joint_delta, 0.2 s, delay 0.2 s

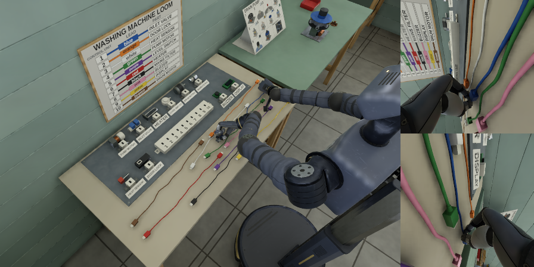R joints 44 27 -64 53 -11 -49 29, 690 -375 13, 20 -74 -64, 97 26 0, 0, tips 15 40 125, 16 54 126, 6 45 63, -10 43 56, -22 41 51. L joints 55 -8 -97 41 16 -96 63, 568 105 15, -19 75 -64, -97 -25 -1, 0, tips 15 -42 123, 19 -51 125, 6 -43 65, -9 -40 59, -21 -40 53. Torso joints 783. Base. Camera -16 679 1194, 46 -36 -81, -58 -81 3

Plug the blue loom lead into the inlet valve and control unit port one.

R501499500498501501499518t500485499i499517499m500498507r500498509l501498507 L497500500498502506501516t500516501i495478501m500501507r500501504l500501505
